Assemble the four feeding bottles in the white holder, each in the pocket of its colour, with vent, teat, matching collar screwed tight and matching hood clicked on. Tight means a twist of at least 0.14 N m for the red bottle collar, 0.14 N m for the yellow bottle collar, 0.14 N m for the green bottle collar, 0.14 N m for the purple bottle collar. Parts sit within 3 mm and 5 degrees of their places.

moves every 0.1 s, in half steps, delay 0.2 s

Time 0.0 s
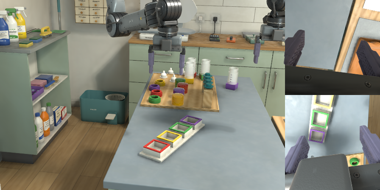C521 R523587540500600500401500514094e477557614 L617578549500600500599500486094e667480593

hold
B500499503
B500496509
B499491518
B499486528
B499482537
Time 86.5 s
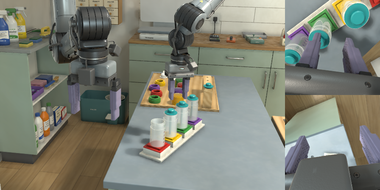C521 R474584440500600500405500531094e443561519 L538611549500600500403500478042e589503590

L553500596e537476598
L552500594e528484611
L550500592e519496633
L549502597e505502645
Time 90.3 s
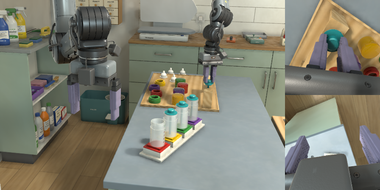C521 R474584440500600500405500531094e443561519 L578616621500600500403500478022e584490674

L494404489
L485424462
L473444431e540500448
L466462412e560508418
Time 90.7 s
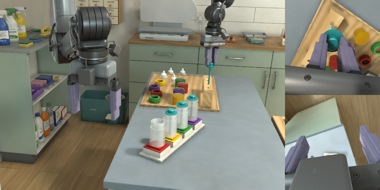C521 R474584440500600500405500531094e443561519 L577595619500600500403500477022e580484680

L464474408e562514399
L458480409e558512390
L458480407e551508380
L458480407
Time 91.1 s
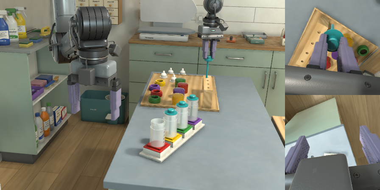C521 R474584440500600500405500531094e443561519 L570587600500600500403500477022e593486659

L456482409
L452486409e523490366
L452488409e512472357
L454492411e499472365
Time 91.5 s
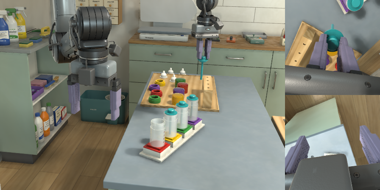C521 R474584440500600500405500531094e443561519 L560583580500600500403500478022e600487630

L450496412e484490375
L448500412e475498384
L446500412e467488387
L446500412e458486391
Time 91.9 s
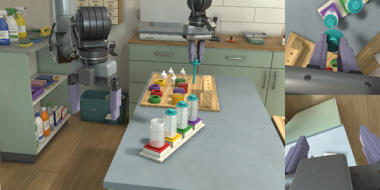C521 R474584440500600500405500531094e443561519 L549581559500600501403500477022e597483601

L445500414e453494401
L443500415e451504414
L443500415e448512422
L441506417e444516429
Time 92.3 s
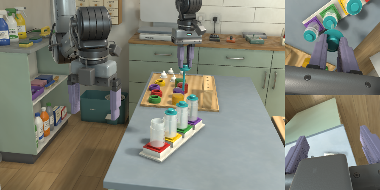C521 R474584440500600500405500531094e443561519 L537581540500600501403500477022e587482578

L441516421e436518430
L444532427
L451546436
L466548454
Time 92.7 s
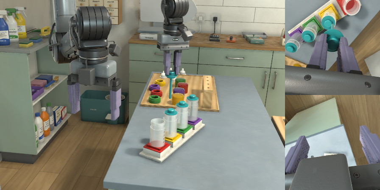C521 R474584440500600500405500531094e443561519 L523584522500600501403500478022e573487562

L480540472
L493524489
hold
hold
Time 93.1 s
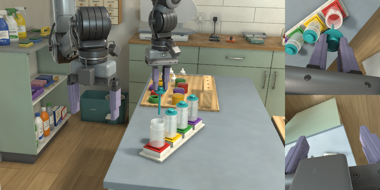C521 R474584440500600500405500531094e443561519 L517594513500600501403500478022e564492557

hold
hold
hold
L500524500
L498548498
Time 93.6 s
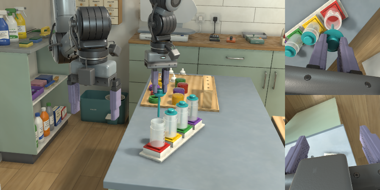C521 R474584440500600500405500531094e443561519 L517594513500600500403500478022e565492557

L498564500498500500500
L500572500
L500568500
L500560500e483552510
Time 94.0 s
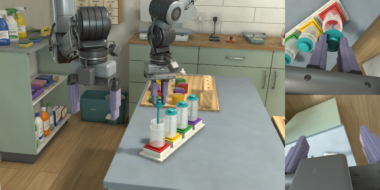C521 R474584440500600500405500531094e443561519 L517607513500600500403500477022e561500557

L500548500e487546512
L502534502
L502518500
hold
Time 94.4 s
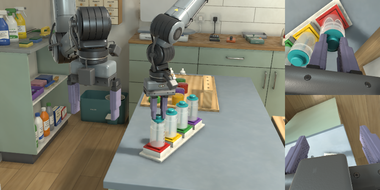C521 R474584440500600500405500531094e443561519 L517618513500600500403500478022e558509559

hold
L498502500500500500516
hold
hold
hold
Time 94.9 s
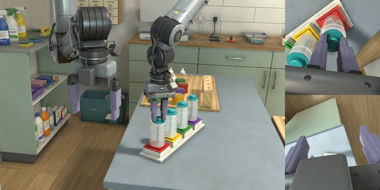C521 R474584440500600500405500531094e443561519 L517619513500600500403500478028e558509559

hold
hold
L502474504
L504454514500500500512
L514462545
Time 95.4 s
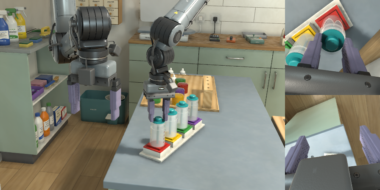C521 R474584440500600500405500531094e443561519 L516617513500600500403500478038e559508559

L520480580500502500500
L525490600500504500500
L525498604
L525502604502504500500
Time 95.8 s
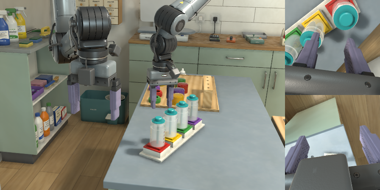C521 R474584440500600500405500531094e443561519 L521611528500600499402500479050e571505567

L525502604502504500500
L525504602500504502500
L527506603500504502500
L527510601502504500500
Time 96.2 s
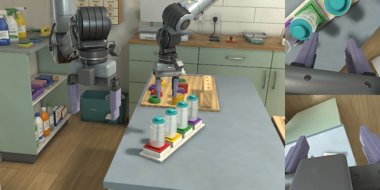C521 R474584440500600500405500531094e443561519 L526611551500600499402500482050e583505581

L525514600502504500500e536514588
L525516602500504500500e533528619
L523516604500504500500e524534642
L525516602500504500500e515524649
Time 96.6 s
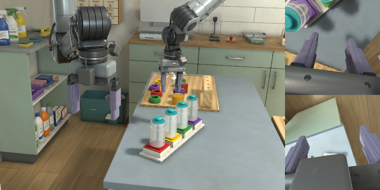C521 R474584440500600500405500531094e443561519 L532614574500600500401500485050e592508603

L525516600500504500500e506510653
L527516601500504500500e492498656
L525514602500504500500e477488662
L525514602500504500500e467474653
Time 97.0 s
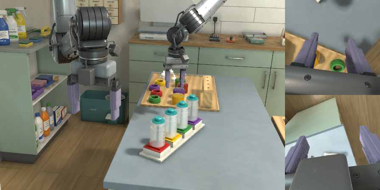C521 R474584440500600500405500531094e443561519 L538618597500600500401500488050e593511637

L525516604500504500500e461462638
L527516601500504500500e457456620
L525516602500504500500e453454605
L527514601498504500500e451452589
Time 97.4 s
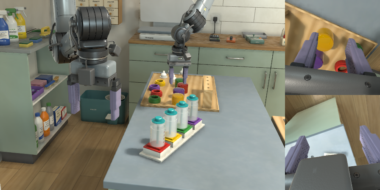C521 R474584440500600500405500531094e443561519 L543621620500600501400500491050e584503667

L527514601498504500500e460452568
L525516602500506498500e464458553
L525516598
L523514602500504500500
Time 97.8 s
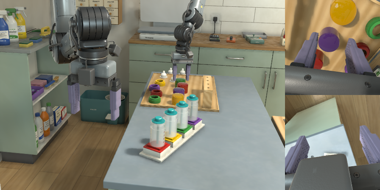C521 R474584440500600500405500531094e443561519 L550624643500600500400500494050e575493684

L527514601500504500500
L525514602500504500500
L525516600500504500500
L525516602500504500500
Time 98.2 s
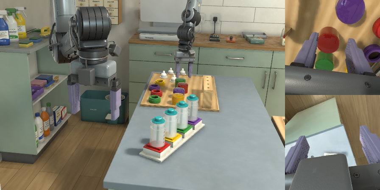C521 R474584440500600500405500531094e443561519 L555628666500600500400500497050e570487689

L525514602500504500500
L525514600500504500500
L527516599500504500500
L525520598
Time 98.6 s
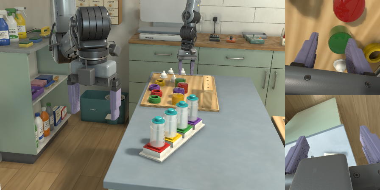C521 R474584440500600500405500531094e443561519 L561631689500600500400500500050e569486691

L522522594500502500500
L518520576500504500500
L513514555
L508508527
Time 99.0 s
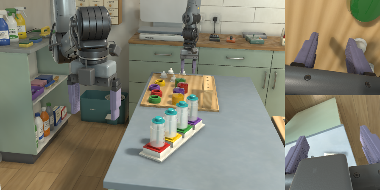C521 R474584440500600500405500531094e443561519 L566635709500600500400500503050e570493689

hold
hold
hold
B499501500
B494507500
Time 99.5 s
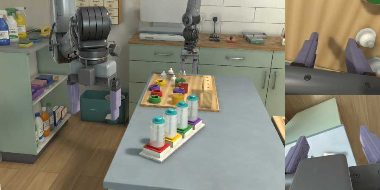C521 R474584440500600500405500531094e443561519 L567636712500600500400500503050e570495688

B485517500
B475527500
B468535500
B463540501
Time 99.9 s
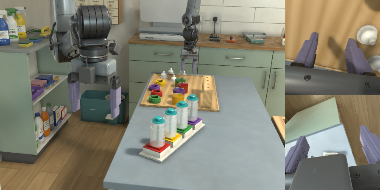C521 R474584446500600500405500531094e442561528 L567637718500600500400500503050e569495697

B463541501
B466538500
L502500498 B472531500
B480521500
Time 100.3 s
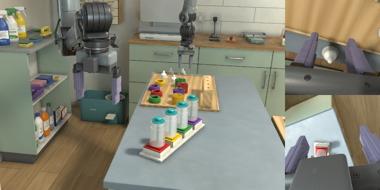C521 R472584471500600501405500531094e441561552 L564636743500600500400500503050e567495722

B491510500
hold
hold
hold
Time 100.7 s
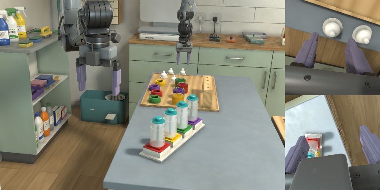C521 R472584482500600500405500531094e440561560 L564636754500600500400500503050e567495730

hold
hold
hold
L500516500
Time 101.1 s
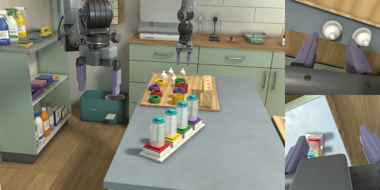C521 R472584481500600500405500531094e440561560 L564636753500600500400500503050e567495729

L500534502
L498546500e489548491
L498548500e485550492
L496542502e489546489
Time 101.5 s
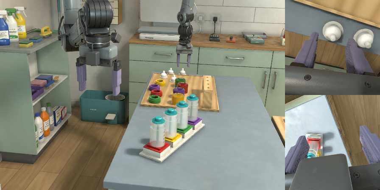C521 R472584481500600500405500531094e440561560 L564641753500600500400500503050e566502728

L502534498
L500518500
hold
hold
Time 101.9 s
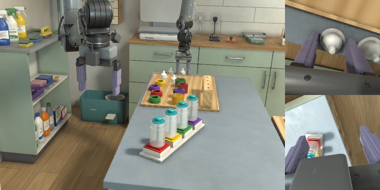C521 R472584481500600500405500531094e440561560 L564650753500600500400500503050e564510726

L500500502500500500475
L500500500
hold
hold
hold
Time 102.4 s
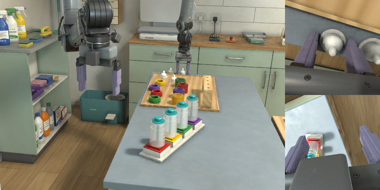C521 R472584481500600500405500531094e440561560 L564650753500600500400500503050e564510725

hold
hold
hold
hold
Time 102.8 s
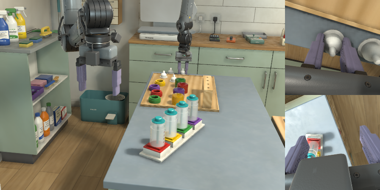C521 R472584481500600500405500531094e440561560 L564650753500600500400500503030e564510726

hold
L499474496
L500450486
L500450456
